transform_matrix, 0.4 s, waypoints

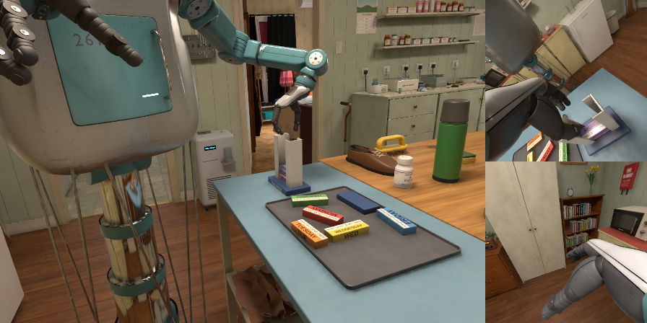R 412 -147 431, 64 29 -71, 42 -91 0, 96, tips 15 -12 123, 21 106 124, 4 106 125. L 90 529 203, -1 3 -100, 36 93 3, 43, tips 14 -18 124, 21 -76 126, 4 -76 125. Base. Camera 720 -245 416, -71 64 -30, 68 73 -7
right matrix: 0.649 0.417 0.636 0.412 0.298 -0.909 0.292 -0.147 0.700 0.000 -0.714 0.431; gripper: 0.096; thumb: 0.015 -0.012 0.123; index: 0.021 0.106 0.124; middle: 0.004 0.106 0.125
left matrix: -0.932 0.361 -0.007 0.090 0.361 0.932 0.034 0.529 0.019 0.029 -0.999 0.203; gripper: 0.043; thumb: 0.014 -0.018 0.124; index: 0.021 -0.076 0.126; middle: 0.004 -0.076 0.125
base: 0.000 0.000 0.000

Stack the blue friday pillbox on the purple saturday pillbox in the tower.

right matrix: 0.649 0.418 0.636 0.411 0.299 -0.909 0.292 -0.147 0.699 0.000 -0.715 0.430
left matrix: -0.996 -0.092 -0.014 0.154 -0.092 0.996 0.016 0.524 0.013 0.017 -1.000 0.213; thumb: 0.015 -0.018 0.124
